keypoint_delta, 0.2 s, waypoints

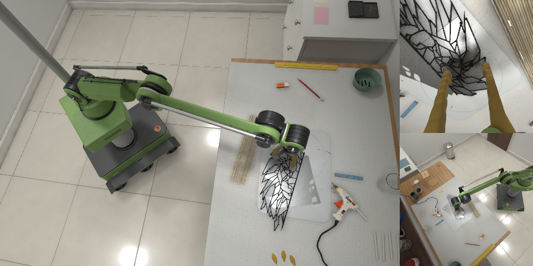R 248 1102 336, 3 100 3, -71 0 70, 79. Camera 1135, -10 91 39, 99 11 0

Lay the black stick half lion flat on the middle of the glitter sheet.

R500505500
